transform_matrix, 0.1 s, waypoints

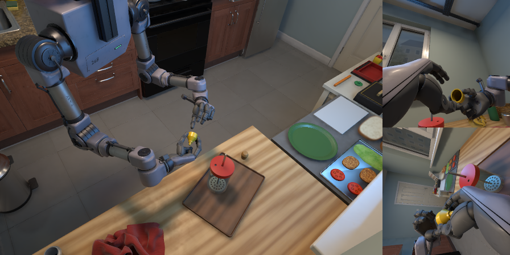R 481 -15 244, -27 94 22, 84 34 -43, 31, tips 15 24 124, 23 70 125, 5 69 125, -12 43 56, -28 40 51. L 464 49 261, 25 -93 -26, -48 11 -87, 54, tips 15 -12 124, 24 -81 125, 5 -82 125, -11 -40 67, -27 -38 59. Base. Camera 756 -592 998, -30 61 -74, 86 50 7
right matrix: 0.479 0.837 -0.265 0.481 -0.074 0.340 0.938 -0.015 0.875 -0.430 0.225 0.244; gripper: 0.031; thumb: 0.015 0.024 0.124; index: 0.023 0.070 0.125; middle: 0.005 0.069 0.125; ring: -0.012 0.043 0.056; little: -0.028 0.040 0.051
left matrix: -0.839 -0.484 0.249 0.464 -0.342 0.114 -0.933 0.049 0.423 -0.868 -0.261 0.261; gripper: 0.054; thumb: 0.015 -0.012 0.124; index: 0.024 -0.081 0.125; middle: 0.005 -0.082 0.125; ring: -0.011 -0.040 0.067; little: -0.027 -0.038 0.059
base: 0.000 0.000 0.000

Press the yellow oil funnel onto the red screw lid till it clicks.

right matrix: 0.486 0.837 -0.252 0.481 -0.110 0.345 0.932 -0.013 0.867 -0.425 0.260 0.244; gripper: 0.016; thumb: 0.016 0.034 0.122; index: 0.023 0.065 0.124; middle: 0.005 0.065 0.124; ring: -0.012 0.042 0.056; little: -0.027 0.040 0.052
left matrix: -0.840 -0.480 0.251 0.464 -0.344 0.114 -0.932 0.049 0.419 -0.870 -0.261 0.261; gripper: 0.055; thumb: 0.015 -0.011 0.124; ring: -0.011 -0.040 0.066
base: 0.000 0.000 0.001
